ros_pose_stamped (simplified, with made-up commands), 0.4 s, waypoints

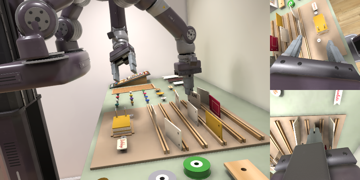R 538 -23 58, 0 0 -100, 99 13 0, 2. L 288 -39 168, -2 -71 -70, -84 39 -38, 70. Base. Camera 275 -832 292, 5 97 -23, 99 -9 -12
right_pose: {position: {x: 0.5384, y: -0.0229, z: 0.0585}, orientation: {x: 0.661, y: 0.750, z: -0.001, w: 0.002}}
right_gripper: {position: 0.0024}
left_pose: {position: {x: 0.2882, y: -0.0392, z: 0.1680}, orientation: {x: 0.438, y: -0.812, z: 0.335, w: 0.192}}
left_gripper: {position: 0.0702}
base: {forward: 0.0000, left: 0.0000, turn_left: 0.000}

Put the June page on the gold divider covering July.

right_pose: {position: {x: 0.5383, y: -0.0235, z: 0.0867}, orientation: {x: 0.661, y: 0.750, z: 0.000, w: 0.002}}
right_gripper: {position: 0.0004}
left_pose: {position: {x: 0.2886, y: -0.0397, z: 0.1683}, orientation: {x: 0.405, y: -0.828, z: 0.345, w: 0.177}}
base: {forward: -0.0001, left: 0.0001, turn_left: 0.000}
